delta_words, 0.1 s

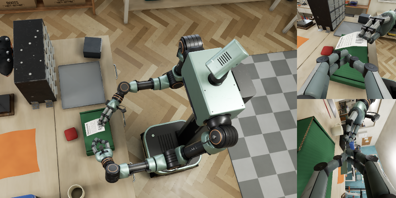R -88 1484 486, -46 12 -88, -17 -99 -5, 0, tips 0 -7 145, 12 6 146, -12 6 146. L -108 1487 386, -38 49 79, 90 1 43, 0, tips 0 4 144, 12 -4 146, -12 -5 146. Base. Camera 1652, 10 91 40, 99 -11 0

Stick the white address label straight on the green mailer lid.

R near 2 open 1t500512494i500489495m500489495 L left 1 down 1 near 3 open 1t500499499i500502499m500501499 B500500500
